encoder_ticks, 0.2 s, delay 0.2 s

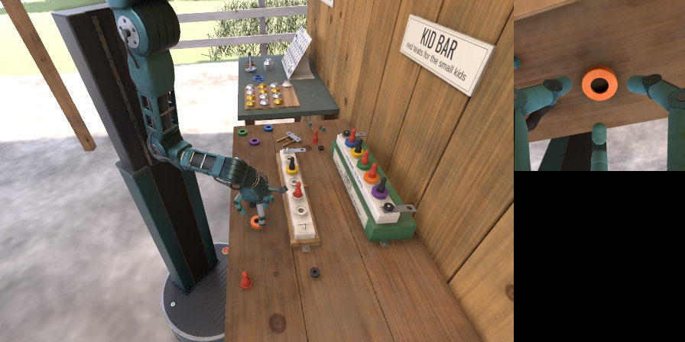R joints -6 -19 115 39 -89 102, 271 92 56, 0 0 -100, -6 -100 0, 70, tips 0 -43 152, 37 22 153, -38 22 152. Torso joints 841. Base. Camera 681 -364 747, -51 58 -64, 78 62 -5
1977,1837,3359,2497,1034,3203,70,0,-43,152,37,22,153,-38,22,152,841,0,0,2048

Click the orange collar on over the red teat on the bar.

1976,1843,3307,2499,1071,3174,60,0,-38,152,32,19,153,-34,20,152,840,0,0,2048
